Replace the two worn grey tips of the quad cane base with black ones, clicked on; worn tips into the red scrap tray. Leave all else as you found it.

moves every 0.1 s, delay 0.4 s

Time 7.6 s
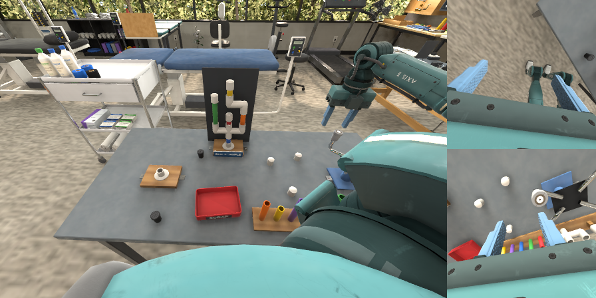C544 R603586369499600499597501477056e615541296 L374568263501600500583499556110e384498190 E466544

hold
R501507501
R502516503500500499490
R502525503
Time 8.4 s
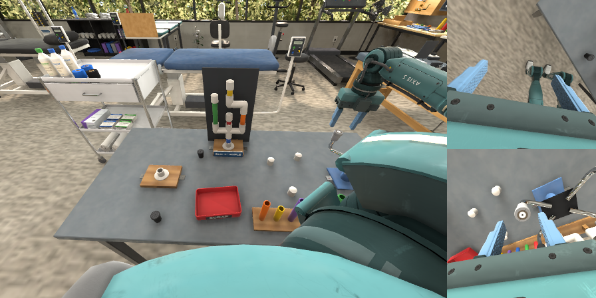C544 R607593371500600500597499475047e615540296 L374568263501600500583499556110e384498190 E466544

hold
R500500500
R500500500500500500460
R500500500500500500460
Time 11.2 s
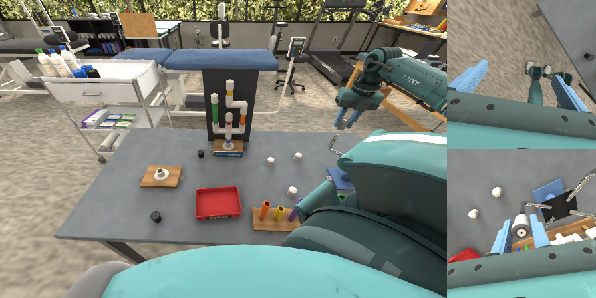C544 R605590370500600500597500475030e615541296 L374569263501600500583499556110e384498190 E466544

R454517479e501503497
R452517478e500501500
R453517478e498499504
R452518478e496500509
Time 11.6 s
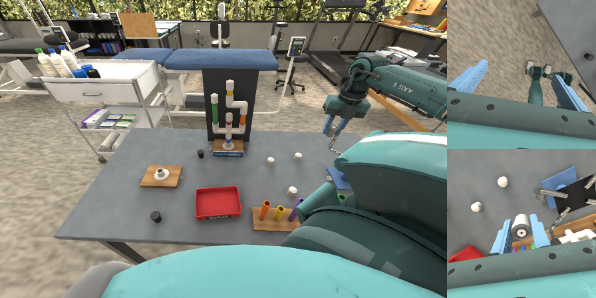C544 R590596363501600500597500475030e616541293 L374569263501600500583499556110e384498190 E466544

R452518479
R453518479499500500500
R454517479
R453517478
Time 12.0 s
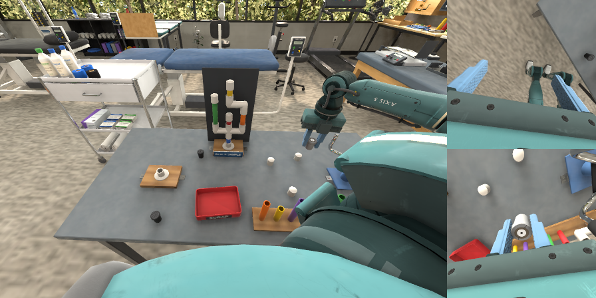C544 R570603354500600500597500475030e616541294 L374569263501600500583499556110e384498191 E466544

R453517479
R453517479
R453518479
R453518478
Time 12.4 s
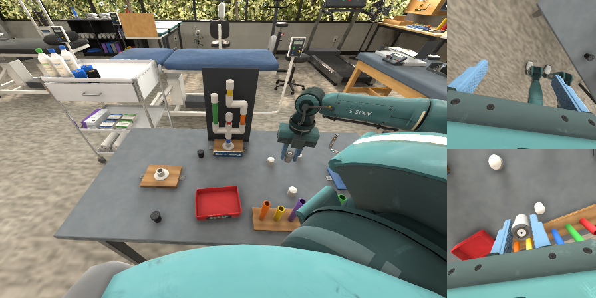C544 R550610346501600500597499475030e611540303 L374568263501600500583499556110e384498190 E466544

R454517479e467504536
R454517479
R453516480
R455517479
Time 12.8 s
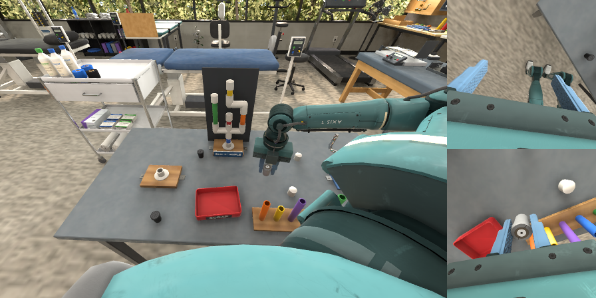C544 R530618337501600500597499475030e601542317 L374568263501600500583499556110e384498190 E466544

R458516481
R467512485
R478507490
R490503496
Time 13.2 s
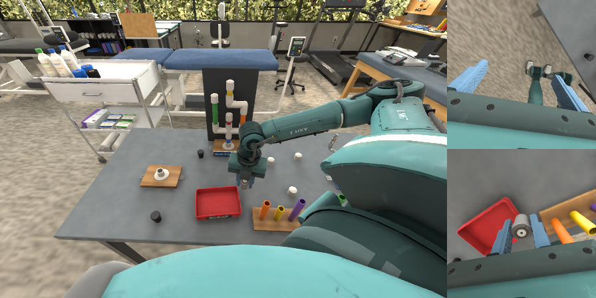C544 R511625328501600500597499475030e584545331 L374569263501600500583499556110e384498190 E466544

R497501499
hold
hold
hold
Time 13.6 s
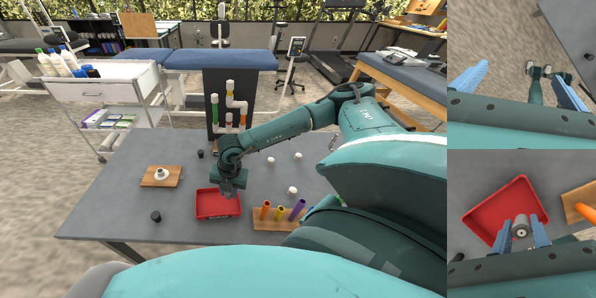C544 R503628325500600500597500475030e573548336 L374569263501600500583499556110e384498190 E466544

hold
R501500500
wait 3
R498507500
R496515501e491504503
R496523500e488508503
R498525501e491508502
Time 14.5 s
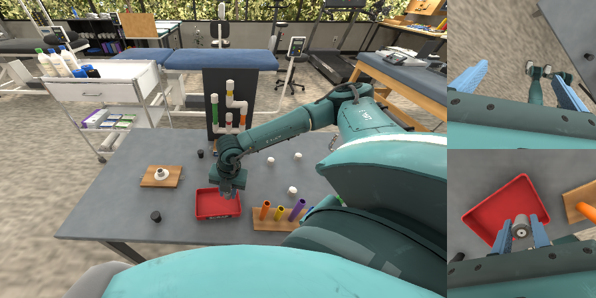C544 R503628325500600500597500475030e573548336 L374569263501600500583499556110e384498190 E466544

R500524500e493511500
R501520500e496508500
R500511500e497505500
hold
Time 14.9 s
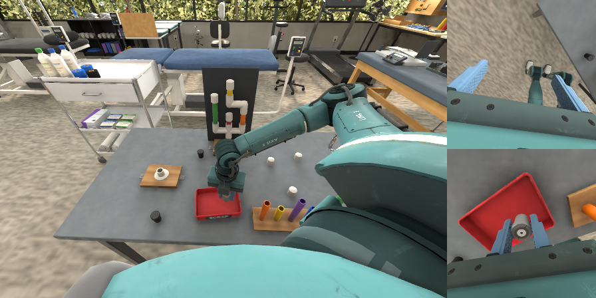C544 R502636325500600500597500475030e569551337 L374568263501600500583499556110e384498190 E466544

hold
hold
R500500500500500500510
hold
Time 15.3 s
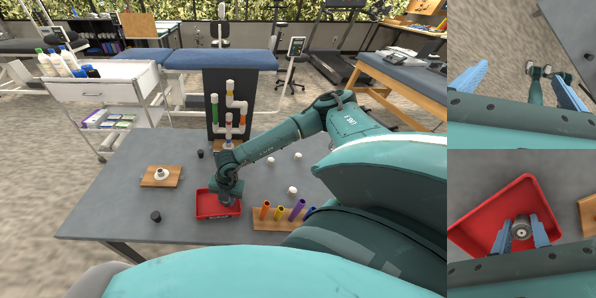C544 R502641325500600500597500475030e568553337 L374568263501600500583499556110e384498190 E466544

hold
hold
R500496500
R500489500
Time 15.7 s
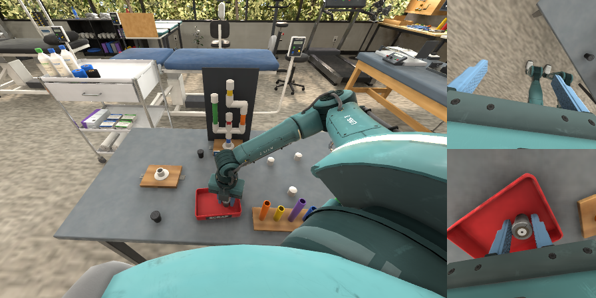C544 R502641325500600500597500475040e568553337 L374568263501600500583499556110e384498190 E466544

R498477500500500500516
R494465499
R483464496
R467475492
R454489489
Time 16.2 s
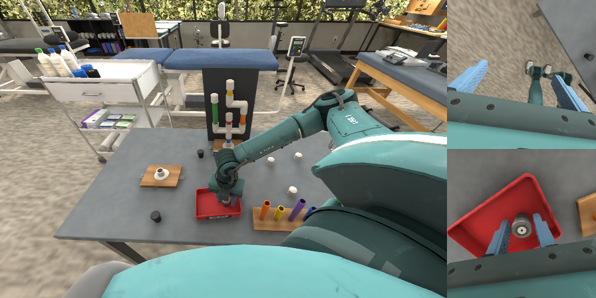C544 R502638325500600500597500475040e569551337 L374568263501600500583499556110e384498190 E466544

R448497488
R448501487
R448503488e445505501
R448504488
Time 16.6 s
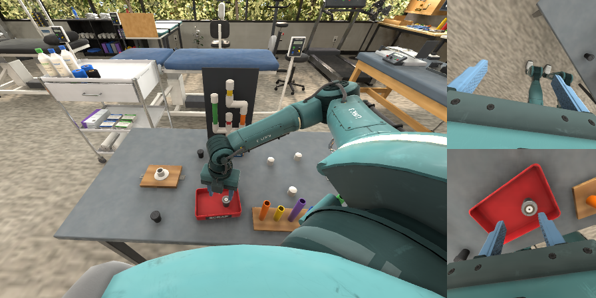C544 R492626323500600500597500475056e559549341 L374568263501600500583499556110e384498190 E466544

R448505488
R449506488
R451506489
R459505490
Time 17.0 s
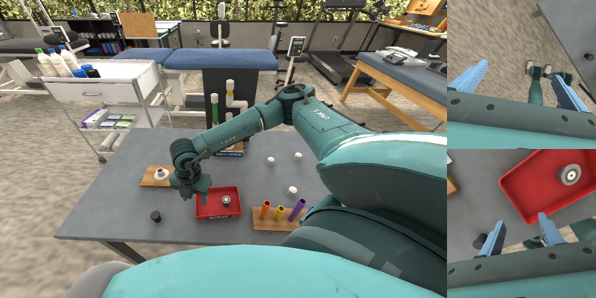C544 R468627317500600500597499475056e536552341 L374568263501600500583500556110e384498190 E466544

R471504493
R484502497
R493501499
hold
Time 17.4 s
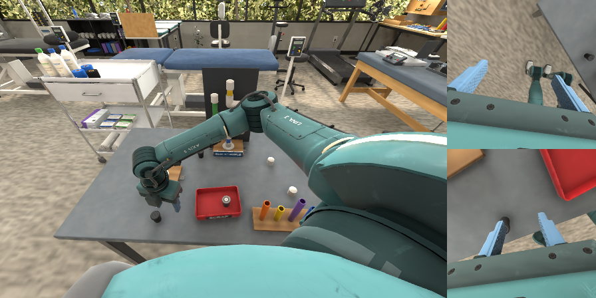C544 R448629313501600499597499475056e517555336 L374568263501600500583499556110e384498190 E466544

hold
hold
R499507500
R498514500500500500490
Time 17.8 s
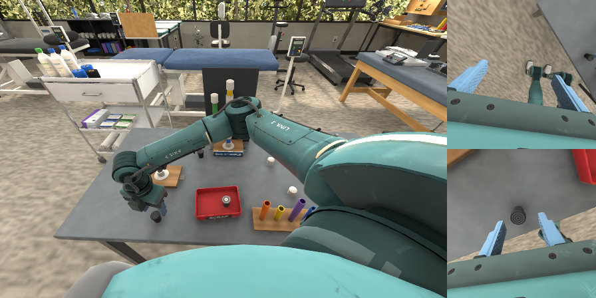C544 R444630312500600500597500475056e513556334 L374568263501600500583499556110e384498190 E466544

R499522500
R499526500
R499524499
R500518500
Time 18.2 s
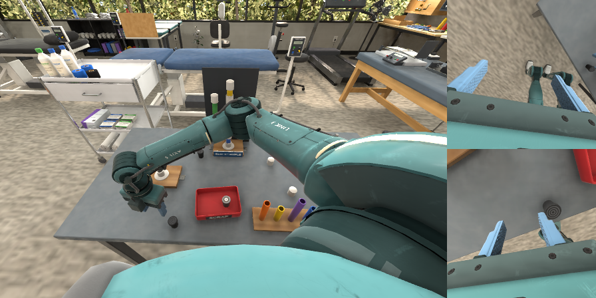C544 R443632312500600499597500475053e512558334 L374568263501600500583499556110e384498190 E466544

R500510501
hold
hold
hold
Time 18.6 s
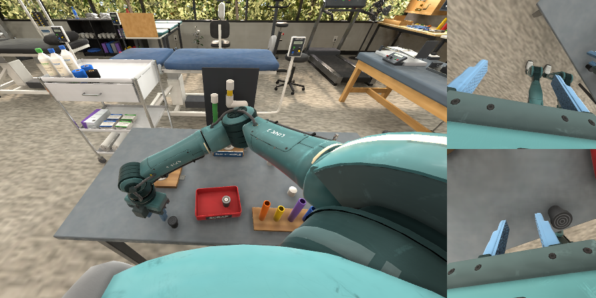C544 R443641312500600500597500475046e511562332 L374568263501600500583499556110e384498190 E466544

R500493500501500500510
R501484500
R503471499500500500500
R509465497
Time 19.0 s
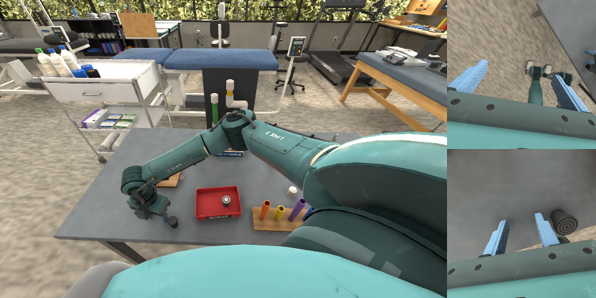C544 R443643312500600500597500475047e511563331 L374568263501600500583499556110e384498190 E466544

R523473493
R535488490
R533498490
R521501494
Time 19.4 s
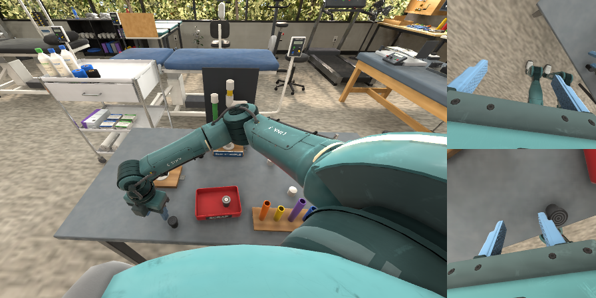C544 R446631311500600500597500475056e513557334 L374568263501600500583499556110e384498190 E466544

R510502496
hold
hold
hold
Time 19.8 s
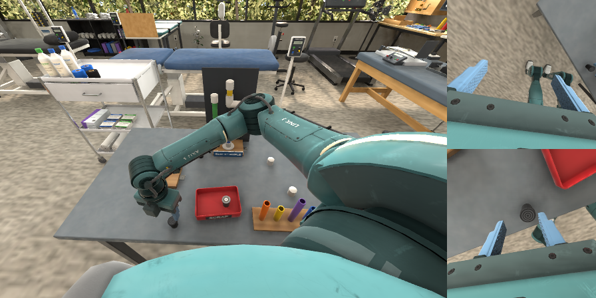C544 R457629308500600500597500475056e522555338 L374568263501600500583499556110e384498190 E466544

R501507500
R501514500500500500490
R501522500
R501525500
R500524500
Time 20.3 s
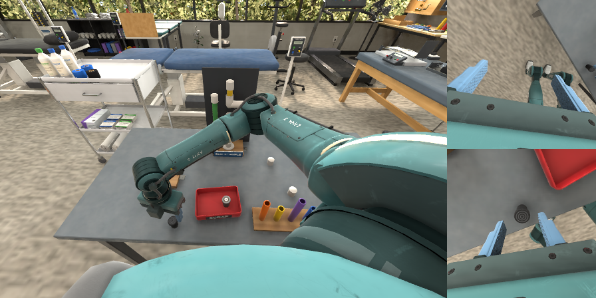C544 R457630307500600500597500475056e523556338 L374568263501600500583499556110e384498190 E466544

R500519500
R500510500
R500503500
hold
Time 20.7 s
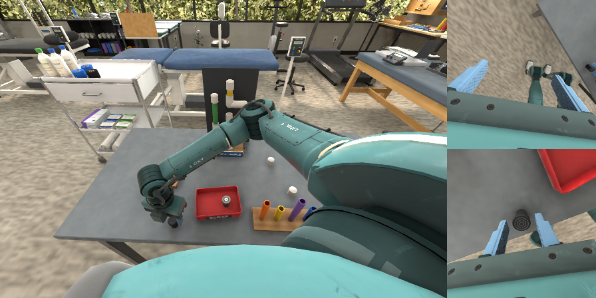C544 R458640307500600500597500475046e522561337 L374568263501600500583499556110e384498190 E466544

hold
R500500500500500500482
hold
hold
hold
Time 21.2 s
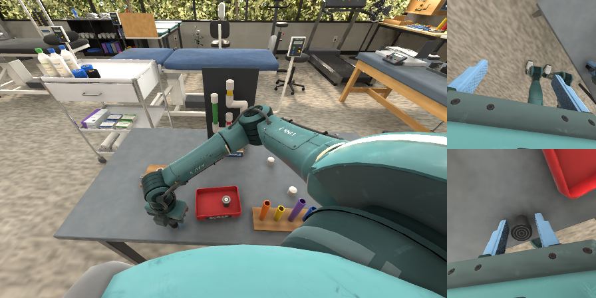C544 R458643307500600500597500475046e522562336 L374568263501600500583499556110e384498190 E466544

R500496500
R500488500
R507478504
R519471509
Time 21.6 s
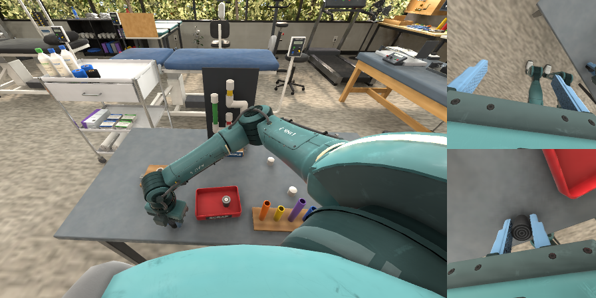C544 R458643307500600500597500475029e522562336 L374568263501600500583499556110e384498190 E466544

R532469514
R541472517e545477512
R546477519e551477509
R548479520
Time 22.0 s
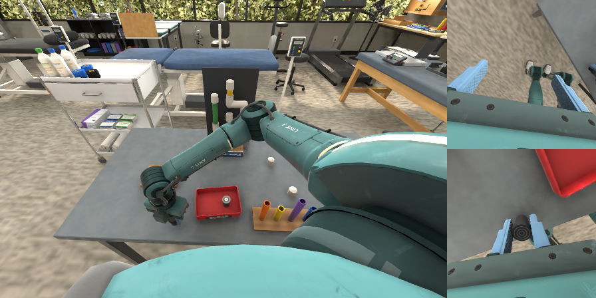C544 R461635309500600500597500475029e527558339 L374569263501600500583499556110e384498190 E466544

R548480520
R547481521
R548482521
R548483521
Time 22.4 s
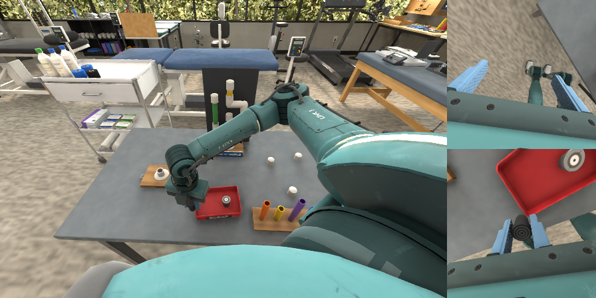C544 R482623317499600500597501475029e547549342 L374568263501600500583499556110e384498190 E466544

R548483520
R548483520
R548483521
R548484522
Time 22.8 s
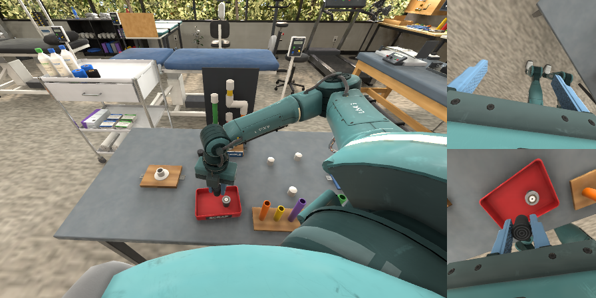C544 R502615326499600500597501475029e571543338 L374568263501600500583499556110e384498190 E466544

R548484521
R548485521
R549485521
R548485521
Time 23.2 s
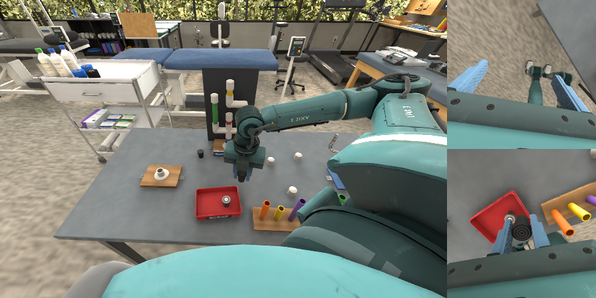C544 R520609334500600500597500475029e593541325 L374568263501600500583499556110e384498190 E466544

R549485521
R549485522
R548486522e514505473
R549486522e511507477
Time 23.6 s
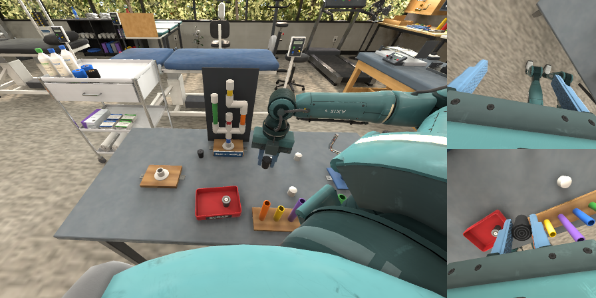C544 R543602343500600500597500475029e607540310 L374568263501600500583499556110e384498190 E466544

R549487521
R549487521
R549488521
R550488522
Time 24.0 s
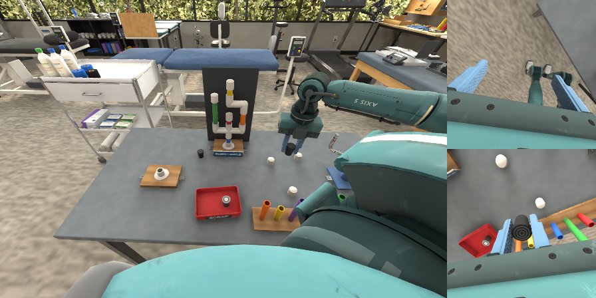C544 R561596351500600500597500475029e614542298 L374568263501600500583499556110e384498190 E466544

R550489522
R550490523e499503501
R549493522
R548497522
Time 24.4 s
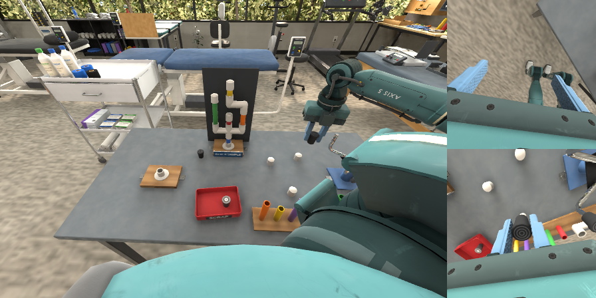C544 R581592359500600500597500475029e616542293 L374569263501600500583499556110e384498190 E466544

R538503517
R522511510
R508512504
R502507502
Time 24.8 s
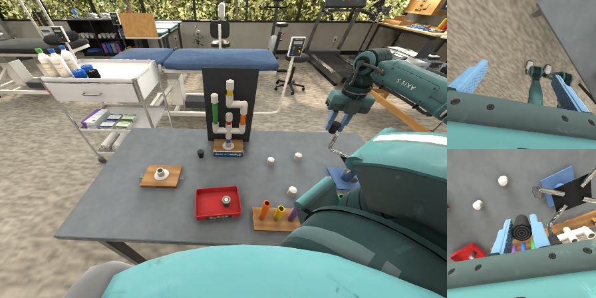C544 R604589369500600500597500475029e615542295 L374569263501600500583499556110e384498190 E466544

hold
hold
hold
R499505500500500500490
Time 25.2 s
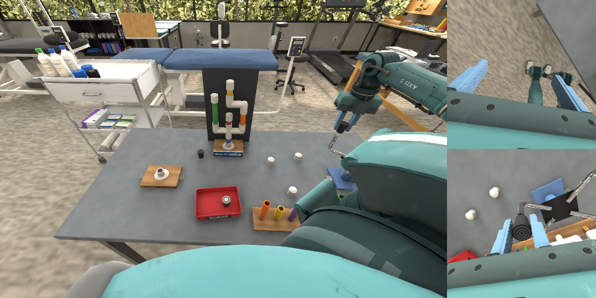C544 R608592371500600500597500475029e615541296 L374569263501600500583499556110e384498190 E466544

R499511500500500500490
R499513500500500500490
R499512500
R499511500
R500512499
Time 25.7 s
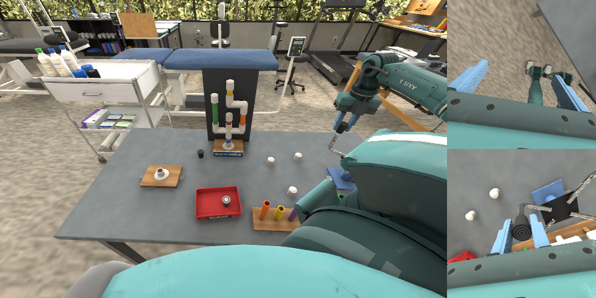C544 R608594371500600500597500475028e615541296 L374569263501600500583499556110e384498190 E466544

R500513499
R500515499
R500516499
R500519499
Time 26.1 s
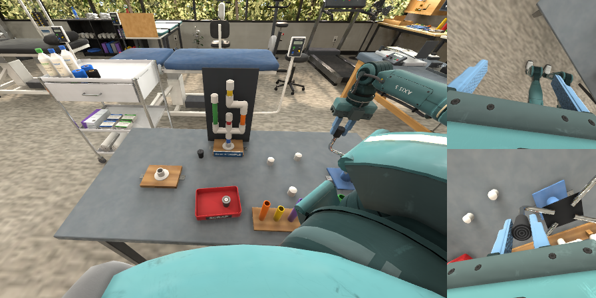C544 R608599371501600500597499475029e615541296 L374569263501600500583499556110e384498191 E466544

R500515499
hold
hold
R500506499
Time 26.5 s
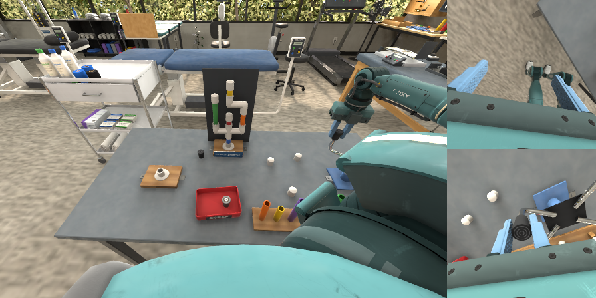C544 R608602371501600501597500475029e615541297 L374569263501600500583499556110e384498191 E466544

R500501499e500504498
R500498499
R499497499
hold
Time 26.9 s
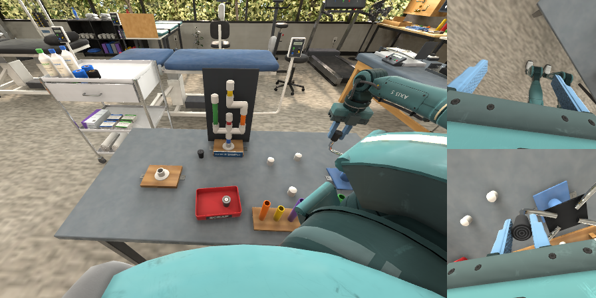C544 R608602372501600501597500475029e615541297 L374569263501600500583499556110e384498191 E466544

hold
R500499499
hold
hold
hold
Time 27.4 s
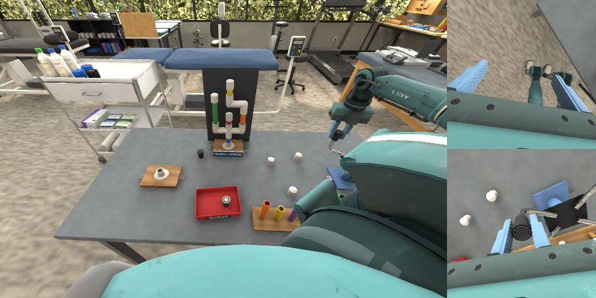C544 R608602371500600500597500475029e615542296 L374568263501600500583499556110e384498190 E466544

R500500500
hold
hold
hold
R500500500500500500517
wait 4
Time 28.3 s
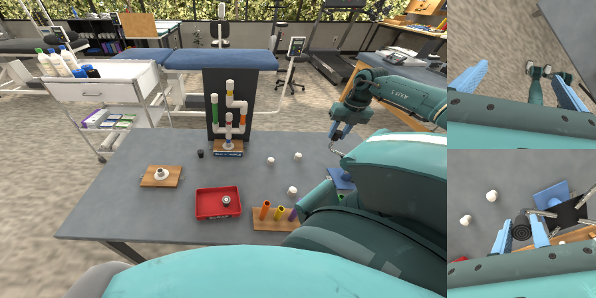C544 R608602371500600500597500475031e615542296 L374568263501600500583499556110e384498190 E466544

R500493500
R500484499500500500510
R504472496501501500500
R510463493503504499500
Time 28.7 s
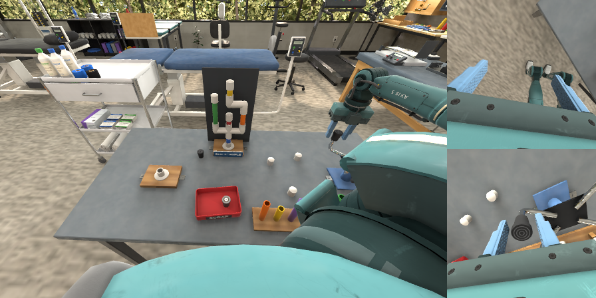C544 R608602371500600500597500475046e615542296 L374568263501600500583499556110e384498190 E466544

R523466484505507498500
R535479475506508497500e511507466
R544492468507510496500e512509455
R546499466508510497500e509511454
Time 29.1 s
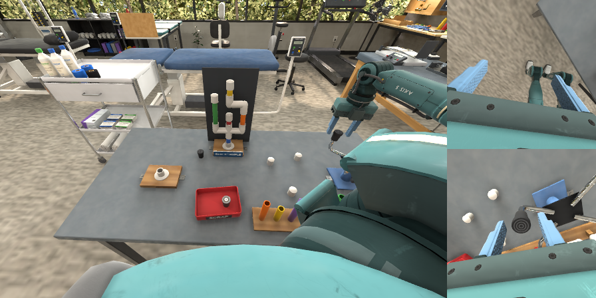C544 R610591369501600502596500473056e616542294 L374569263501600500583499556110e384498190 E466544

R547502466508510497500
R546503467508510497500
R544505467507510496500e501508460
R544504467507510496500e499509464
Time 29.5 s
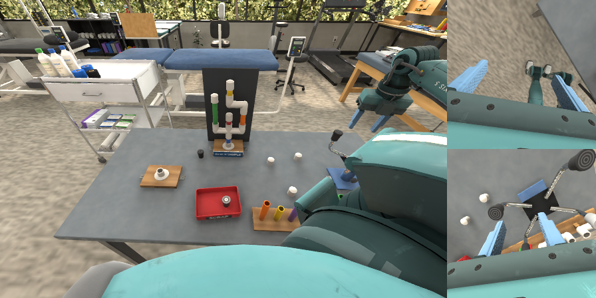C544 R626586357507599512592499460056e620545277 L374569263501600500583499556110e384498190 E466544

R537504472506508497500e497510469
R527503481504506498500
R514503490502503499500
R505502496501501499500
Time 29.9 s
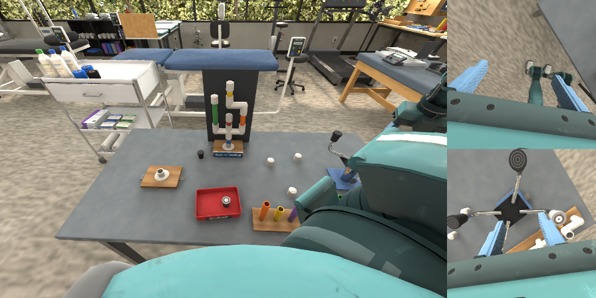C544 R645587343514597521585499447056e621548260 L374569263501600500583499556110e384498190 E466544

hold
hold
hold
hold
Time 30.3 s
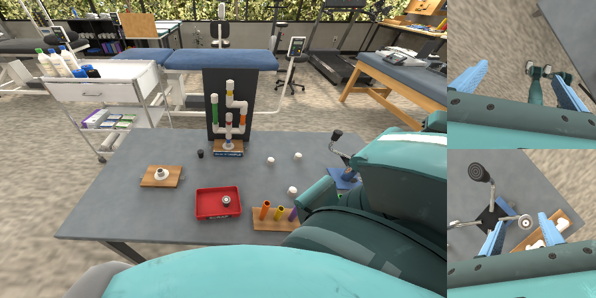C544 R652588338517596524582500443056e620550254 L374569263501600500583499556110e384498190 E466544

hold
R500500501
R499500501
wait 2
R501501500
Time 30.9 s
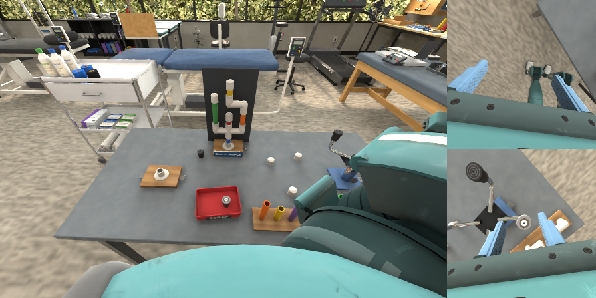C544 R652588338517595524582500443056e620550254 L374569263501600500583499556110e384498190 E466544

R501506499
R502513499500500500490
R501521498
R501526499e498510498
R500524500e498511499
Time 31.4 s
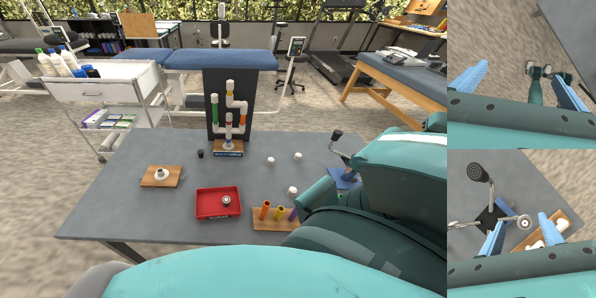C544 R652589338517595524582500443056e620550254 L374569263501600500583499556110e384498190 E466544

R500518500
R500509499
R500503499
hold
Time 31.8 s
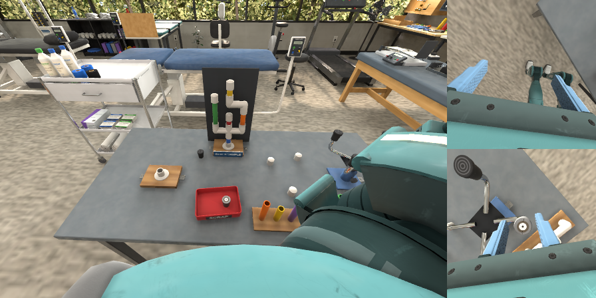C544 R653598338517595524582500443046e619554254 L374569263501600500583499556110e384498190 E466544

R500500500500500500460
R500500500500501500460
R500500500500501500460
hold
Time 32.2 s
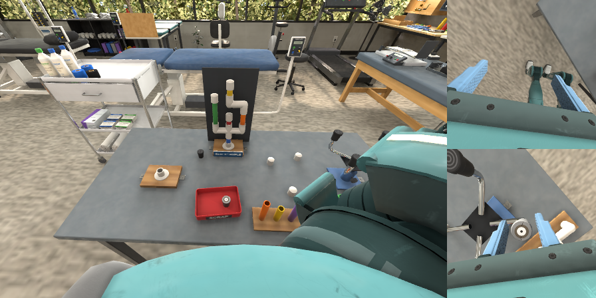C544 R652601337517595524582500443046e619554253 L374568263501600500583499556110e384498190 E466544

hold
hold
R500499500
R500496500
